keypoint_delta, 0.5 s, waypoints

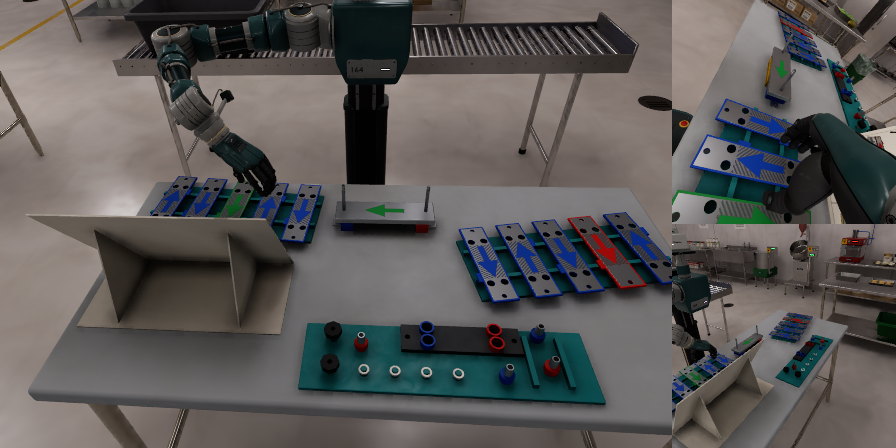R -219 644 899, 3 99 11, 92 1 -39, 66, tips 15 6 124, 21 88 126, 4 87 125, -12 89 122, -28 90 109. Base. Camera 751, -2 66 75, 100 4 0

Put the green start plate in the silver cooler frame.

R432551517489500484501499528t500500500i500500500m500500500r500499500l500500500 B500500500
